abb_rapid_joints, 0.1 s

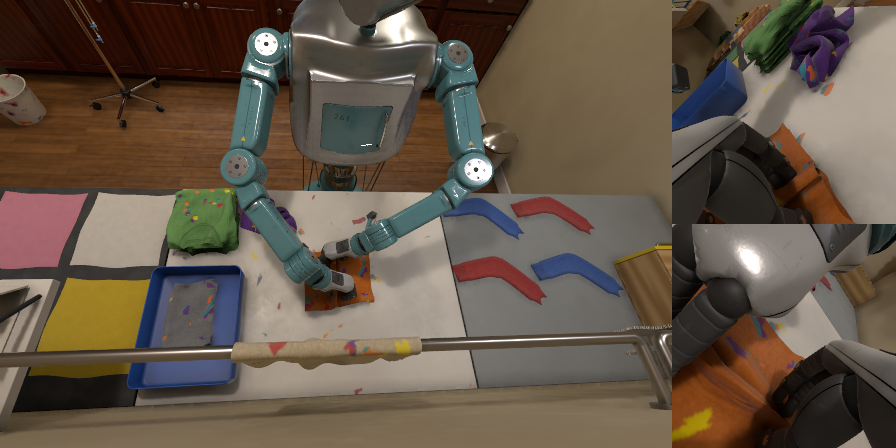R joints 71 16 -76 55 94 -51 -67, 591 -47 17, 19 0 -98, 2 100 0, 27, tips 15 24 125, 21 69 126, 4 63 125. L joints 78 13 -98 75 93 -39 -31, 478 -56 16, 0 -1 -100, -8 100 -1, 29, tips 15 -21 125, 21 -65 125, 4 -64 125. Torso joints 301. Base. Camera 800 -139 905, -44 9 -89, 4 100 9
T_ROB_R: MoveAbsJ [70.6,16.2,-76.4,55.0,94.3,-50.8,-67.2], vmax, fine, tool0;
T_ROB_R: g_MoveTo 27.3;
T_ROB_R: Set_thumb [15.3,23.9,124.9];
T_ROB_R: Set_index [20.6,69.5,125.8];
T_ROB_R: Set_middle [4.1,62.9,125.4];
T_ROB_L: MoveAbsJ [78.2,12.8,-98.2,74.7,93.5,-39.2,-30.9], vmax, fine, tool0;
T_ROB_L: g_MoveTo 28.9;
T_ROB_L: Set_thumb [14.8,-20.7,124.6];
T_ROB_L: Set_index [20.8,-64.8,125.4];
T_ROB_L: Set_middle [4.3,-64.3,125.3];
Set_torso [301.0];
Set_base [0.0,0.0,0.0];

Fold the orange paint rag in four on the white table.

T_ROB_R: MoveAbsJ [70.5,16.0,-76.5,54.4,94.3,-50.8,-67.5], vmax, fine, tool0;
T_ROB_R: g_MoveTo 16.7;
T_ROB_R: Set_thumb [15.3,29.9,124.9];
T_ROB_R: Set_index [20.6,62.5,125.8];
T_ROB_R: Set_middle [4.1,57.9,125.3];
T_ROB_L: MoveAbsJ [77.9,12.8,-98.2,74.3,93.6,-39.1,-31.3], vmax, fine, tool0;
T_ROB_L: g_MoveTo 19.0;
T_ROB_L: Set_thumb [14.8,-26.7,124.6];
T_ROB_L: Set_index [20.8,-59.8,125.4];
T_ROB_L: Set_middle [4.3,-59.3,125.3];
Set_base [-0.1,0.2,0.0];
